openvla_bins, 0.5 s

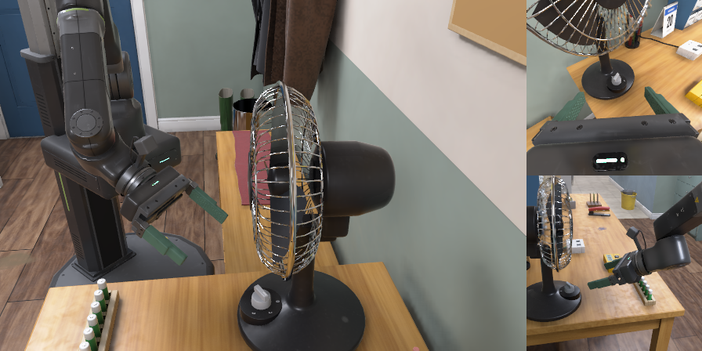R -102 95 741, 77 63 -9, -45 45 -77, 110. Camera 585, 0 -87 -50

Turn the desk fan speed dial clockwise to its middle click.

done
